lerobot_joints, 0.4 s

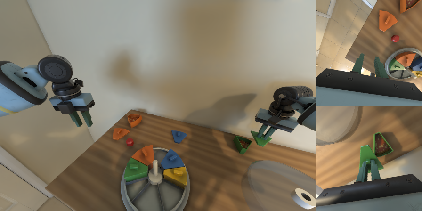R joints 112 48 -83 66 -93 96 -130, 596 -414 98, -1 0 -100, 53 85 -1, 11. L joints 118 63 -74 107 99 -109 54, 449 350 200, 0 0 -100, 15 -99 0, 31. Torso joints 443. Base. Camera 182 14 478, 84 13 -53, 15 -99 0
{"right_j1.pos": 111.7, "right_j2.pos": 47.8, "right_j3.pos": -83.3, "right_j4.pos": 65.8, "right_j5.pos": -93.0, "right_j6.pos": 96.0, "right_j7.pos": -130.3, "right_grip.pos": 10, "left_j1.pos": 117.5, "left_j2.pos": 63.4, "left_j3.pos": -73.6, "left_j4.pos": 107.3, "left_j5.pos": 98.7, "left_j6.pos": -109.0, "left_j7.pos": 54.3, "left_grip.pos": 28, "t1.pos": 442.8, "forward.pos": 0.0, "left.pos": 0.0, "turn_left.pos": 0.0}

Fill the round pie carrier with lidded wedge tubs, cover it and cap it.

{"right_j1.pos": 111.9, "right_j2.pos": 43.6, "right_j3.pos": -83.4, "right_j4.pos": 60.4, "right_j5.pos": -93.6, "right_j6.pos": 95.4, "right_j7.pos": -140.7, "right_grip.pos": 0, "left_j1.pos": 117.5, "left_j2.pos": 63.4, "left_j3.pos": -73.7, "left_j4.pos": 107.3, "left_j5.pos": 98.7, "left_j6.pos": -108.9, "left_j7.pos": 54.2, "left_grip.pos": 28, "t1.pos": 442.8, "forward.pos": -0.1, "left.pos": 0.0, "turn_left.pos": 0.0}
